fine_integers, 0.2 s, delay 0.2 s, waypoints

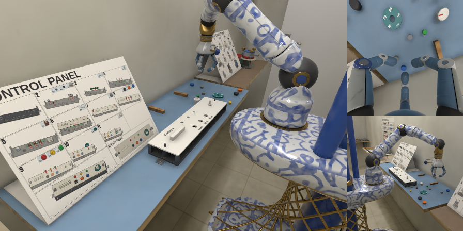R 484 -234 117, -1 1 -100, 85 53 0, 33, tips 0 -27 134, 20 12 132, -20 11 132. Base. Camera 72 783 433, 44 -76 -48, -86 -51 3
48430,-23417,11725,-15247,-27373,-21,3269,0,-2724,13399,1974,1155,13246,-2002,1118,13218,0,0,0

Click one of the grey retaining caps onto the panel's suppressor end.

50354,-28188,7951,-17926,-25823,18,3072,0,-2359,13301,2053,1095,13282,-1988,1161,13283,-7,-27,0
